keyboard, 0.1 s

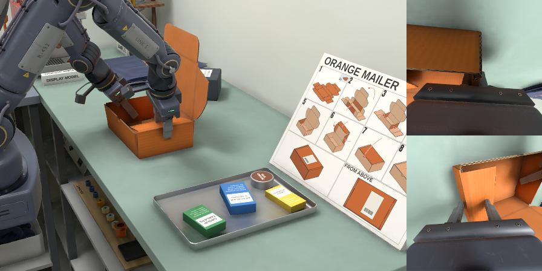R -106 553 1286, -5 92 40, -42 -38 82, 49. L -211 593 1475, 49 83 26, -47 0 88, 9. Base. Camera 625, 0 41 91, 100 0 0

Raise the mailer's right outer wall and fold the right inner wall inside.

R> f6 k2 e1 l5 x3 L> x4
